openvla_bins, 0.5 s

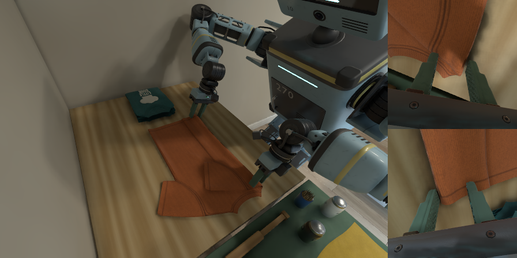R 9 -66 816, -34 79 52, -78 7 -62, 39. L 210 171 587, -33 79 52, 78 -8 62, 40. Base. Camera 536, 8 -73 -68

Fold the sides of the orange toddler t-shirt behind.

140 103 115 136 137 119 92 141 104 115 135 136 120 93 128 128 128
